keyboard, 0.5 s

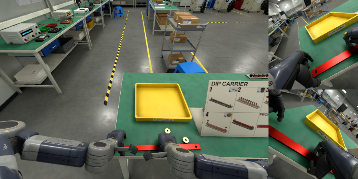R 133 613 228, -1 100 2, 2 -2 100, 12, tips 18 27 107, 18 64 109, 6 45 62, -10 43 56, -22 41 51. L -49 588 231, 22 98 -1, -2 -1 -100, 42, tips 15 -8 124, 15 -86 125, 7 -44 74, -10 -40 66, -21 -39 59. Base. Head 0 43. Camera 612, 0 68 73, 100 0 0

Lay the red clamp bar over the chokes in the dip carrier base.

R> x12 L> d1 r13 j9
